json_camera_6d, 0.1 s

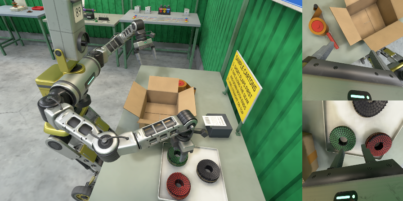R 124 233 754, -3 77 63, 29 61 -74, 52. L -19 -251 1066, 27 91 32, -74 41 -53, 110. Base. Camera 753, 2 -77 -63
{"right": {"position": [0.124, 0.233, 0.754], "rotation": [0.956, -0.165, 0.243, 0.293, 0.611, -0.736], "gripper": 0.052}, "left": {"position": [-0.019, -0.251, 1.066], "rotation": [0.612, 0.093, -0.786, -0.742, 0.412, -0.529], "gripper": 0.110}, "base": [0.000, 0.000, 0.000]}

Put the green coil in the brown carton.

{"right": {"position": [0.134, 0.250, 0.775], "rotation": [0.956, -0.166, 0.243, 0.293, 0.610, -0.736], "gripper": 0.052}, "left": {"position": [-0.019, -0.251, 1.066], "rotation": [0.612, 0.093, -0.785, -0.742, 0.412, -0.529], "gripper": 0.110}, "base": [0.000, 0.000, 0.000]}
